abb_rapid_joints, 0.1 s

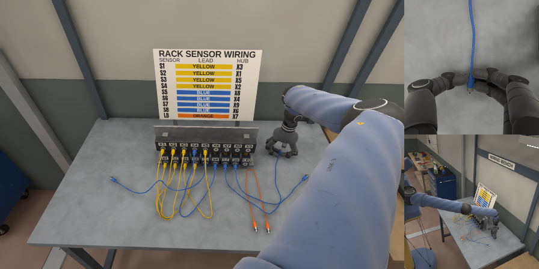R joints 87 46 -120 54 -62 16 38, 877 -657 2, 0 0 -100, 43 90 0, 9, tips 0 -19 158, 15 10 160, -15 15 160. Torso joints 833. Base. Camera 157 -264 853, 72 -1 -70, -2 -100 0
MoveAbsJ [86.8,46.1,-120.0,53.7,-61.7,16.4,38.0], vmax, fine, tool0;
g_MoveTo 9.1;
Set_thumb [0.0,-19.0,158.0];
Set_index [15.2,9.9,159.8];
Set_middle [-15.2,15.4,159.5];
Set_torso [832.5];
Set_base [0.0,0.0,0.0];

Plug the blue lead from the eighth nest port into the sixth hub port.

MoveAbsJ [86.7,46.1,-120.0,53.7,-61.7,16.4,38.0], vmax, fine, tool0;
g_MoveTo 0.0;
Set_thumb [0.0,-3.0,150.0];
Set_index [15.2,-0.1,153.8];
Set_middle [-15.2,2.4,153.5];
